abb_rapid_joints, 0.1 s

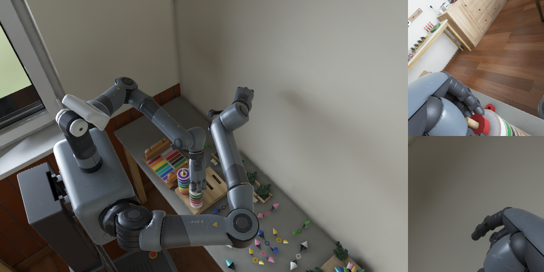R joints 77 49 -62 109 50 -45 46, 629 78 518, 33 29 -90, 65 62 44, 48, tips 17 2 124, 27 90 125, 6 44 75, -13 40 66. L joints 50 56 -70 122 90 -54 -45, 393 23 198, 2 0 -100, 36 93 0, 24, tips 16 -26 123, 25 -65 125, 6 -67 124, -14 -60 121. Torso joints 794. Camera 68 -662 1479, 29 55 -78, 88 -48 -1
T_ROB_R: MoveAbsJ [77.0,49.3,-62.5,108.6,49.5,-44.7,46.0], vmax, fine, tool0;
T_ROB_R: g_MoveTo 48.0;
T_ROB_R: Set_thumb [16.5,2.4,123.6];
T_ROB_R: Set_index [27.5,89.8,125.3];
T_ROB_R: Set_middle [5.6,44.0,74.7];
T_ROB_R: Set_ring [-13.1,40.5,66.4];
T_ROB_L: MoveAbsJ [50.2,55.8,-69.7,122.1,89.8,-54.4,-45.2], vmax, fine, tool0;
T_ROB_L: g_MoveTo 23.7;
T_ROB_L: Set_thumb [15.8,-25.9,123.1];
T_ROB_L: Set_index [25.2,-65.4,124.9];
T_ROB_L: Set_middle [5.6,-66.6,123.8];
T_ROB_L: Set_ring [-13.7,-59.8,121.4];
Set_torso [793.8];

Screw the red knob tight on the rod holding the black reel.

T_ROB_R: MoveAbsJ [77.0,49.3,-62.5,108.4,49.8,-44.5,45.8], vmax, fine, tool0;
T_ROB_R: g_MoveTo 47.9;
T_ROB_R: Set_thumb [16.6,2.5,123.6];
T_ROB_R: Set_index [27.7,90.5,125.2];
T_ROB_R: Set_middle [5.6,44.0,74.8];
T_ROB_R: Set_ring [-13.3,40.4,66.5];
T_ROB_L: MoveAbsJ [55.3,47.9,-69.8,111.8,102.5,-69.8,-71.7], vmax, fine, tool0;
T_ROB_L: g_MoveTo 9.1;
T_ROB_L: Set_thumb [19.1,-50.5,115.9];
T_ROB_L: Set_index [24.3,-49.2,120.0];
T_ROB_L: Set_middle [5.6,-59.4,121.6];
T_ROB_L: Set_ring [-13.7,-60.2,121.4];
